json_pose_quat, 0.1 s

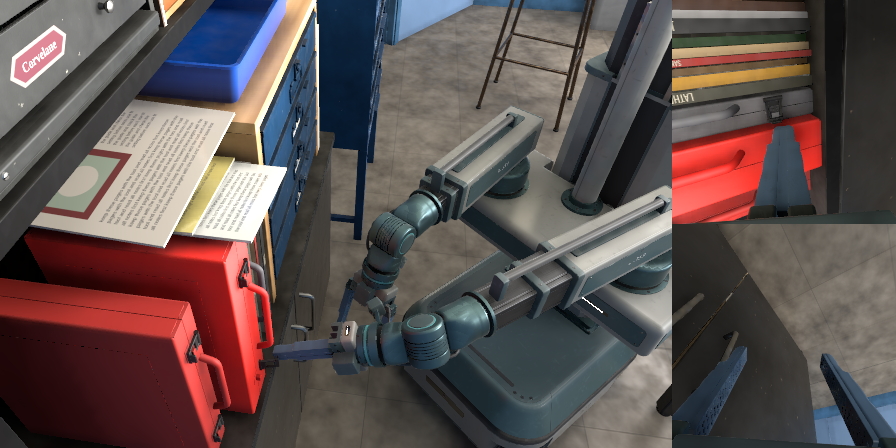R 536 -79 523, 33 6 -94, -18 98 0, 80. L 724 -51 665, 67 -66 -35, -24 24 -94, 0. Camera 955 387 1418, -44 -58 -69, -80 60 1
{"right": {"position": [0.536, -0.079, 0.523], "rotation": [0.170, -0.090, 0.981, 0.016], "gripper": 0.080}, "left": {"position": [0.724, -0.051, 0.665], "rotation": [0.221, -0.315, 0.757, -0.528], "gripper": 0.000}}

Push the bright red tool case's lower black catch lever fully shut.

{"right": {"rotation": [0.171, -0.090, 0.981, 0.016]}, "left": {"position": [0.725, -0.042, 0.666], "rotation": [0.222, -0.314, 0.756, -0.529]}}
